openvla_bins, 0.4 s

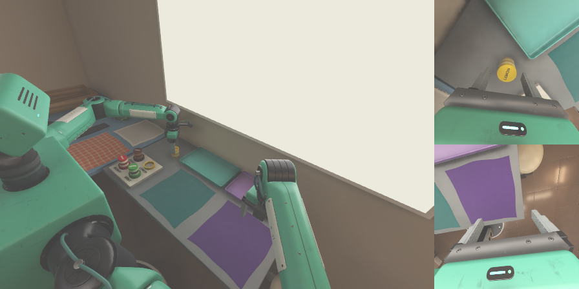R 130 242 590, -6 82 57, 76 41 -51, 110. L -238 14 1104, -6 81 58, -2 58 -81, 68. Base. Camera 725, 5 -82 -57

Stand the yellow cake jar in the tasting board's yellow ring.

128 128 128 128 128 128 255 127 139 134 128 128 128 87 128 128 128
